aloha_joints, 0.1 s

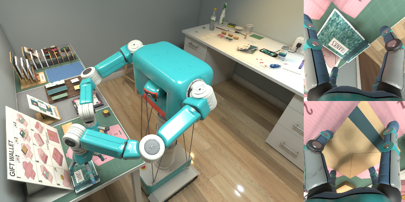R joints 70 22 -65 82 70 -92 74, 469 -45 38, 0 0 -100, 100 -7 0, 107, tips 0 -60 124, 81 0 120, 0 60 124, -76 0 121. L joints 73 25 -51 64 67 -100 43, 565 131 100, 0 1 -100, -100 7 0, 123, tips 0 68 123, 93 0 112, 0 -68 123, -93 0 112. Torso joints 421. Base. Camera 587 665 881, -43 -62 -66, -82 57 0
[1.278, 0.438, -0.884, 1.124, 1.176, -1.745, 0.747, 0.97, 0.000, 0.068, 0.123, 0.093, 0.000, 0.112, 0.000, -0.068, 0.123, -0.093, 0.000, 0.112, 1.230, 0.384, -1.129, 1.431, 1.227, -1.610, 1.289, 0.85, 0.000, -0.060, 0.124, 0.081, 0.000, 0.120, 0.000, 0.060, 0.124, -0.076, 0.000, 0.121, 0.421, 0.000, 0.000, 0.000]

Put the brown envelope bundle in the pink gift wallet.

[1.278, 0.438, -0.884, 1.124, 1.176, -1.745, 0.747, 0.97, 0.000, 0.068, 0.123, 0.096, 0.000, 0.109, 0.000, -0.068, 0.123, -0.096, 0.000, 0.109, 1.214, 0.385, -1.137, 1.435, 1.215, -1.598, 1.289, 0.73, 0.000, -0.048, 0.125, 0.085, 0.000, 0.117, 0.000, 0.043, 0.126, -0.075, 0.000, 0.122, 0.421, 0.000, 0.000, 0.000]
